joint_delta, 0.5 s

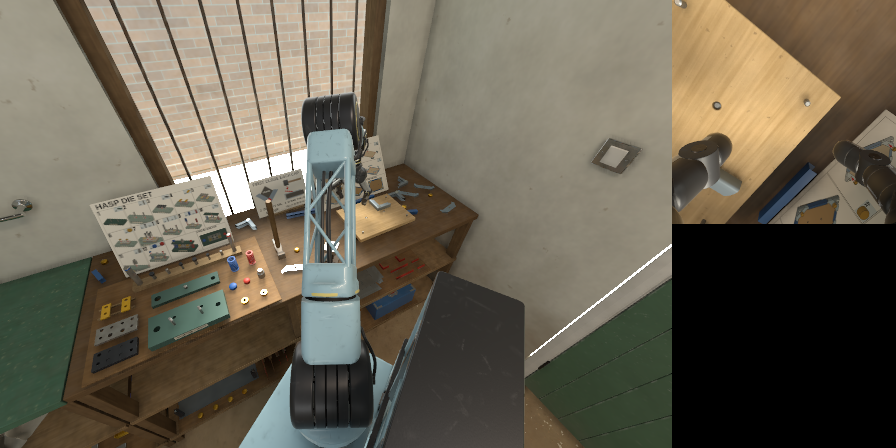R joints 60 48 -12 76 10 57 -76, 373 -742 142, -1 0 -100, 100 4 -1, 89, tips 0 -58 176, 30 125 157, 0 54 178, -30 125 157. Torso joints 470. Base. Head -61 42. Camera -20 130 848, 36 -65 -67, -88 -48 0

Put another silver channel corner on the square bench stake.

R382501411519579503918499t500501500i500500500m500501500r500500500 B500500500
